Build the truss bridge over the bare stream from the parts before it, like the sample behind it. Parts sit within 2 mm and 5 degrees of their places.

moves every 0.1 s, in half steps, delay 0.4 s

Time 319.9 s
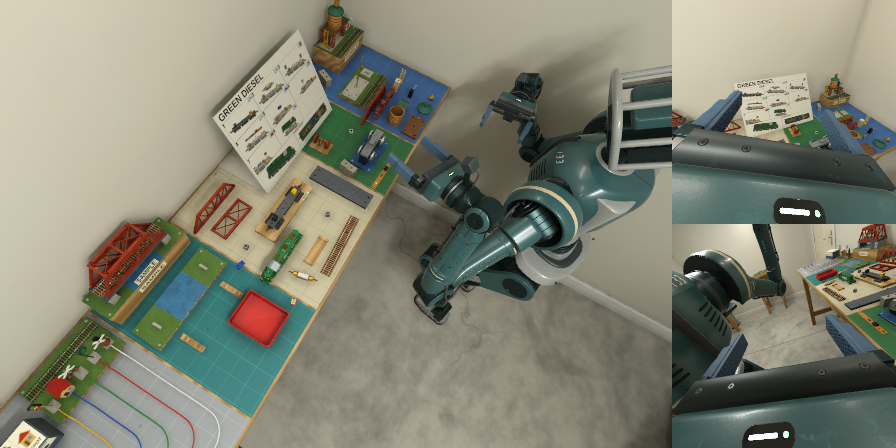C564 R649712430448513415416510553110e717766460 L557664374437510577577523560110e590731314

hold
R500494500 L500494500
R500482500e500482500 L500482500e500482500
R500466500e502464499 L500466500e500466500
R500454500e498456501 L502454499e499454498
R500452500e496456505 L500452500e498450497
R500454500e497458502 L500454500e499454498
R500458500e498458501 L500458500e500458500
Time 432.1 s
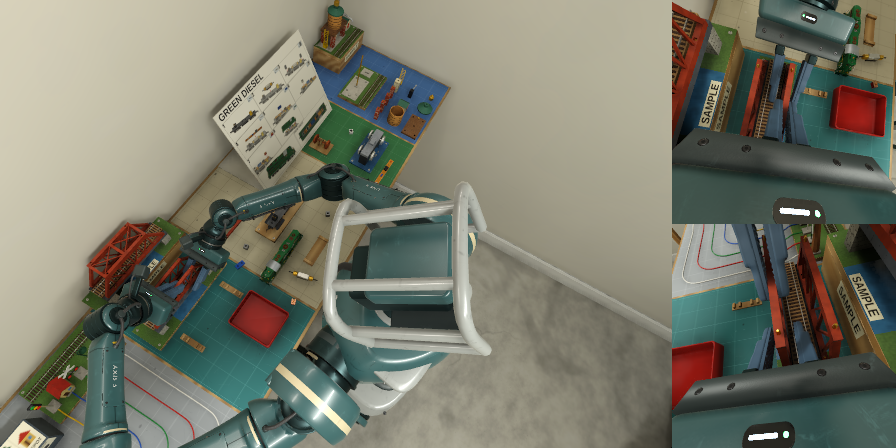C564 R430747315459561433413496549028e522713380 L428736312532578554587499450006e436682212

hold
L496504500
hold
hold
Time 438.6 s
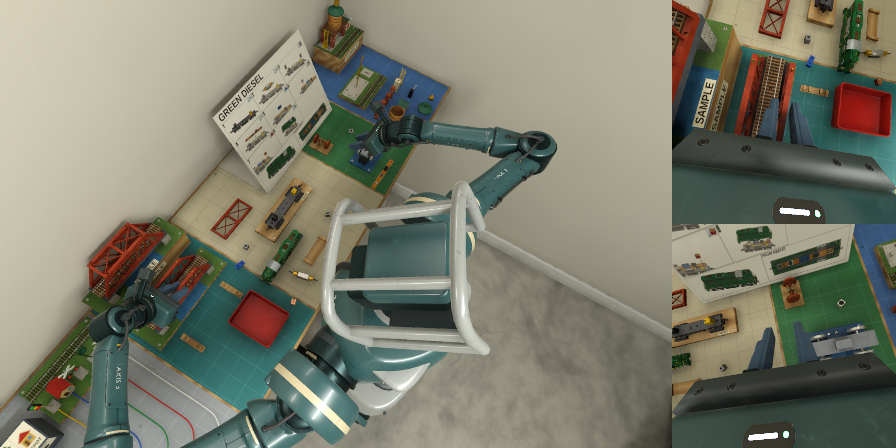C564 R539730426444576533552500586027e639672383 L429739311531578555586501450021e437682211

hold
hold
hold
hold
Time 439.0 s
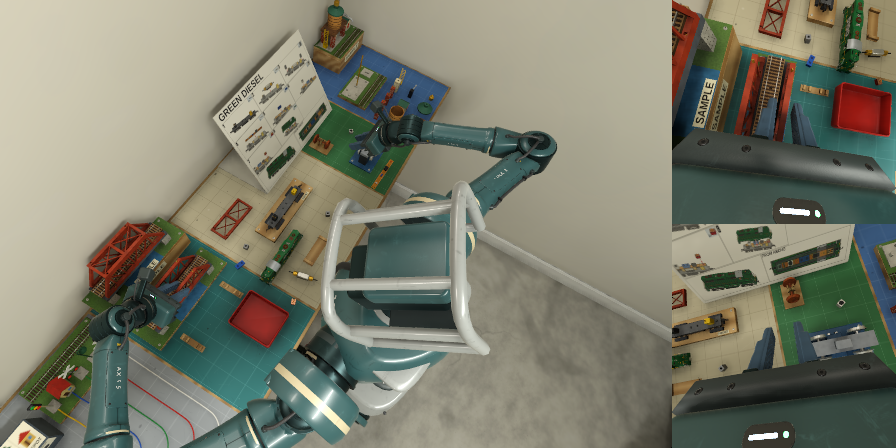C564 R539730426444576533552500586027e639672383 L429738311531578555586501450021e437682211

hold
hold
hold
hold
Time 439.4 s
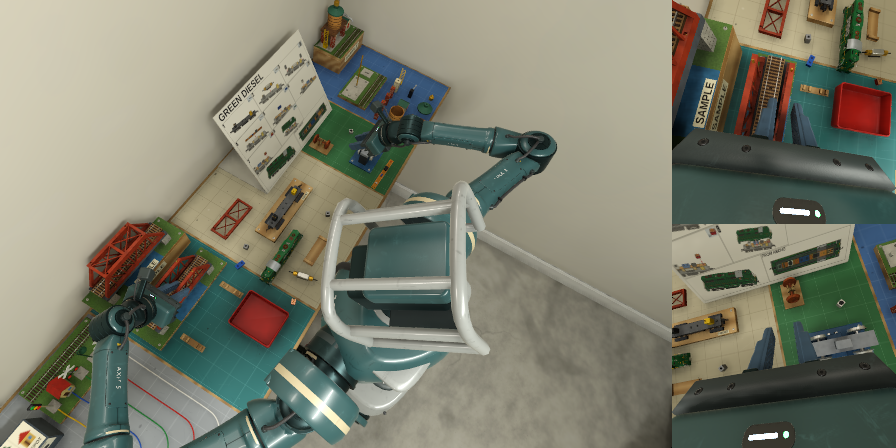C564 R539730426444576533552500586027e639672383 L429738311531578555586501450021e437682211

L499456498
L500416496
L514418503
L531440515500500500540
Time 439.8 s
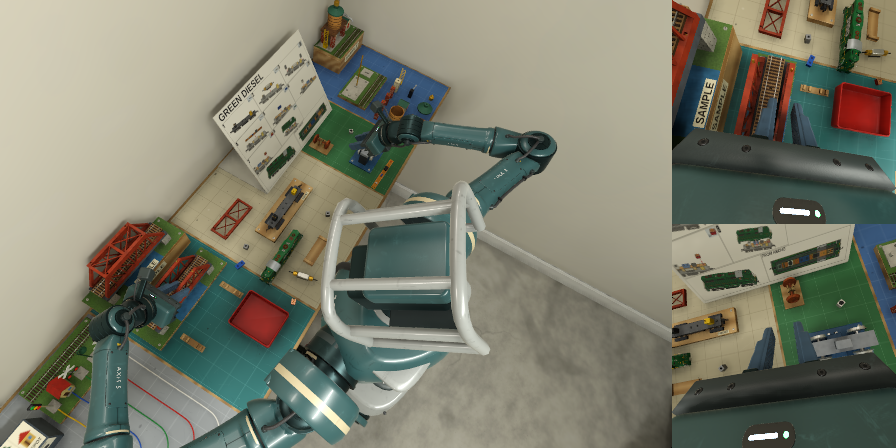C564 R539730426444576533552500586027e639672383 L429738311531578555586501450021e437682211

L553468537502500499540
L565498556502502496540e482490535
Re502506499 L555520574502502496540e473492558
L538536585503500498538e471496576
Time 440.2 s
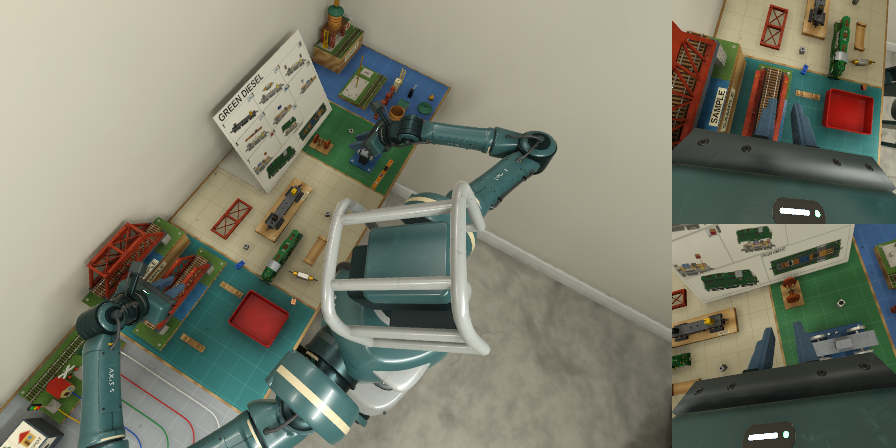C564 R539730426444576533552500586027e639672383 L430725311531578555586501450021e437679210

L528542587503500498500e473506580
L523542587
L520544590503500498500
L514548588
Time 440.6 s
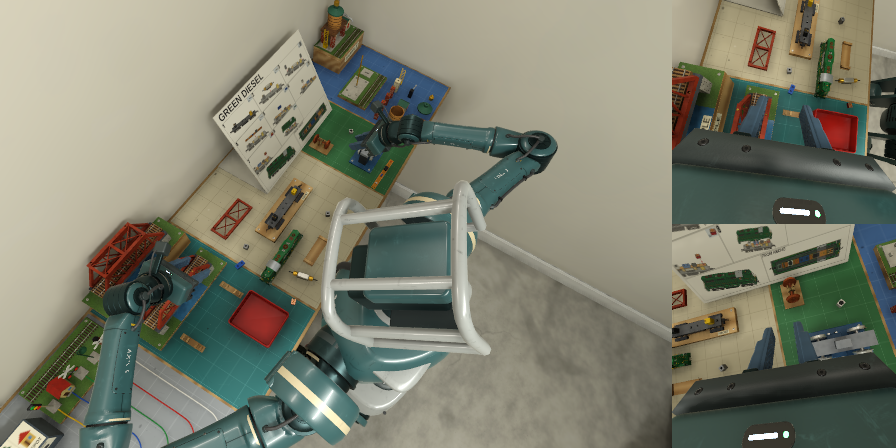C564 R539730426444576533552500586027e639672383 L442723323532577555586500449051e434676218

L507552588504502500500
L501552585
L494554583502500499500
L488550574
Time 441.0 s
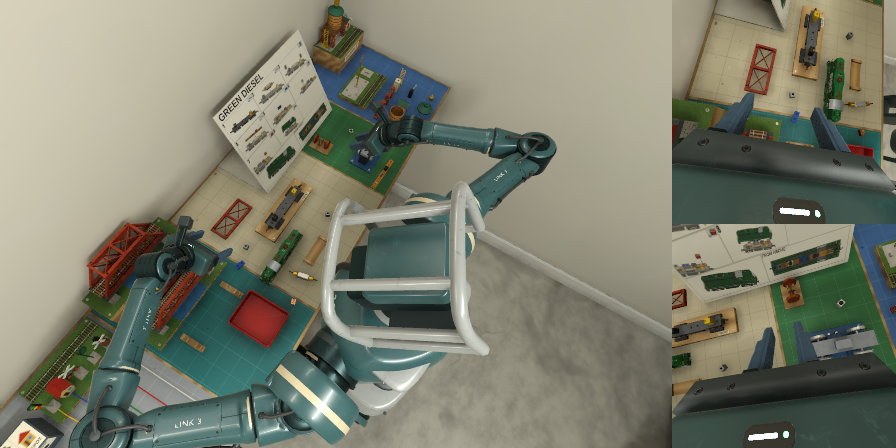C564 R539730426444576533552500586027e639673383 L448732343534575556586500449080e429679237

L488540555503500501500
L490528535
L492516517
L496506505
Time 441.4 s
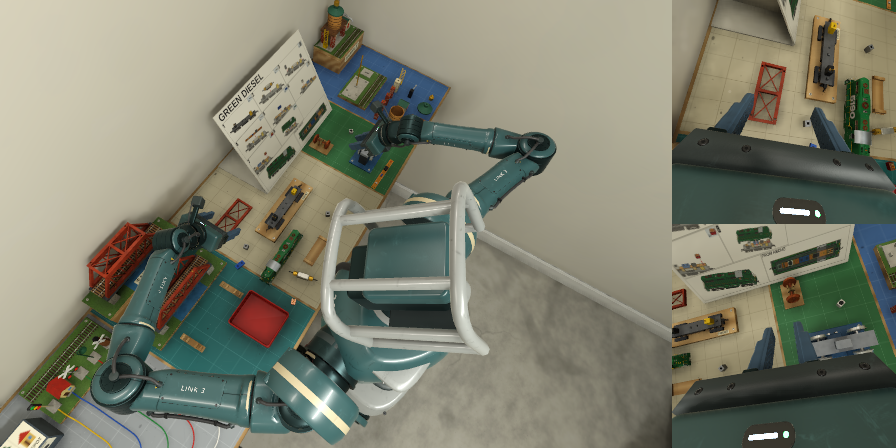C564 R539730426444576533552500586027e639673383 L449744362536574557585500448080e429686256

hold
hold
L504516507499500498490
L510534515
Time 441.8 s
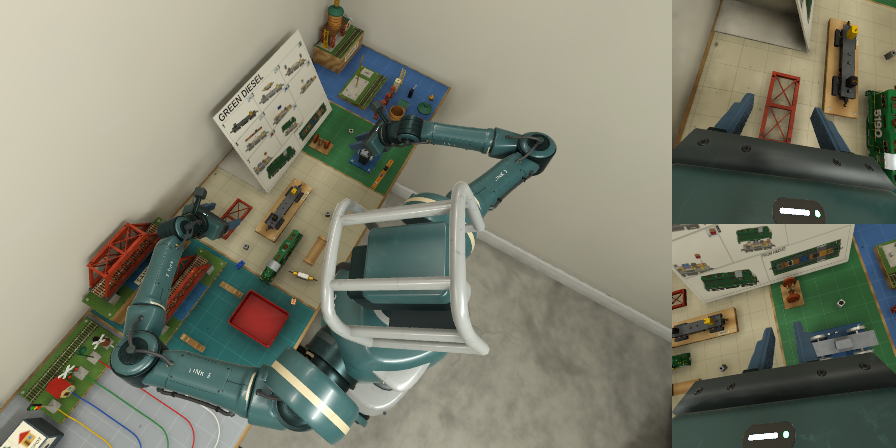C564 R539730426444576533552500586027e639673383 L448751370536573558585500447080e431692265

L512542518
L510544515
L507538510
L503530505
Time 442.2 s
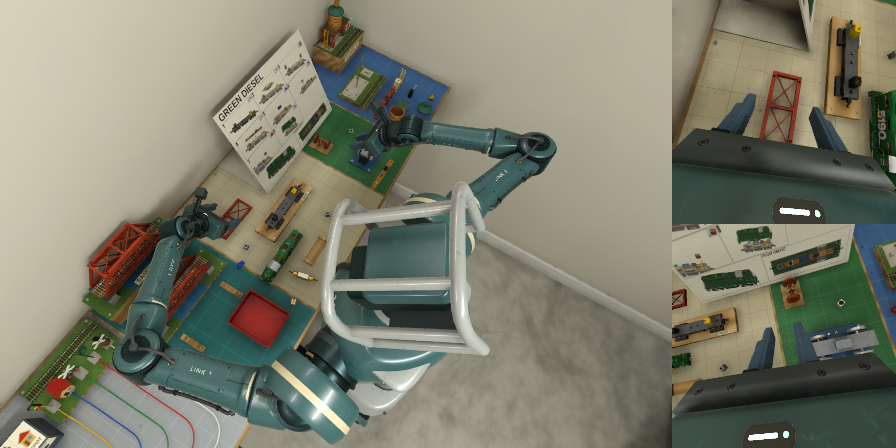C564 R539730426444576533552500586027e639673383 L448753372536573558585499447071e431693266

L500516500
L500504500
hold
hold
